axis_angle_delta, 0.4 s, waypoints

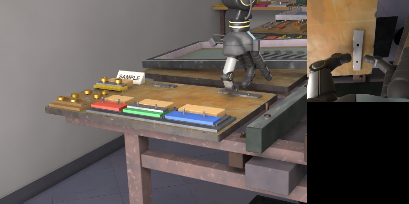R 880 114 21, 0 1 -100, 81 59 0, 33, tips 0 -29 158, 30 124 157, 0 27 160, -30 123 159. Base. Camera 295 -1281 431, 21 94 -28, 97 -24 -6

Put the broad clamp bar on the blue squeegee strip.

position: 0.1 0.0 -2.1; rotation: 0.35 -0.93 0.10 0.1; gripper: 3.3; thumb: 0.0 0.0 0.0; index: 0.0 0.0 0.0; middle: 0.0 0.0 0.0; ring: 0.0 0.2 -0.2
base: 0.0 0.0 0.0
